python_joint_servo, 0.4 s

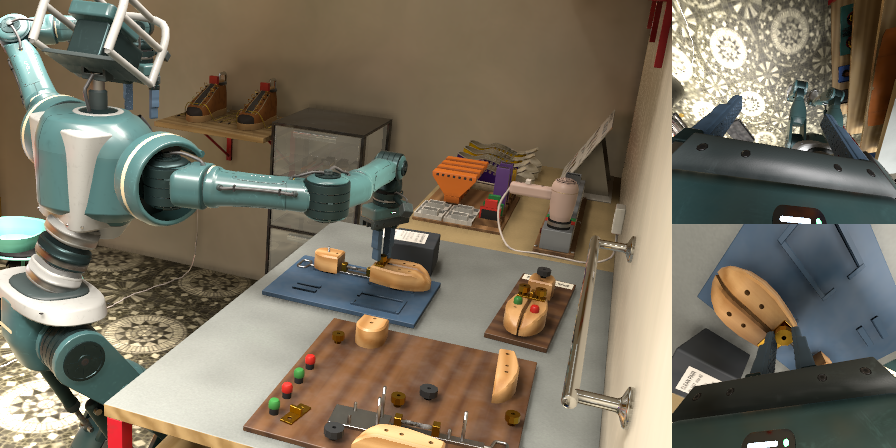R joints 92 56 -92 79 -89 90 117, 524 -379 89, 0 0 -100, -100 8 0, 22. L joints 0 126 31 118 -44 95 -139, 301 288 316, 0 0 -100, 0 -100 0, 110. Torso joints 316. Base. Camera -756 -1481 728, 68 66 -32, 72 -69 7
right.servo_j([1.604, 0.983, -1.603, 1.377, -1.553, 1.567, 2.044])
right.gripper.move(0.022)
left.servo_j([0.000, 2.203, 0.548, 2.064, -0.764, 1.662, -2.427])
left.gripper.move(0.110)
torso.move(0.316)
base.move(0.000, 0.000, 0.000)

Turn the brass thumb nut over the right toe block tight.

right.servo_j([1.603, 0.983, -1.601, 1.377, -1.554, 1.569, 2.134])
right.gripper.move(0.012)
left.servo_j([0.000, 2.203, 0.548, 2.063, -0.763, 1.663, -2.427])
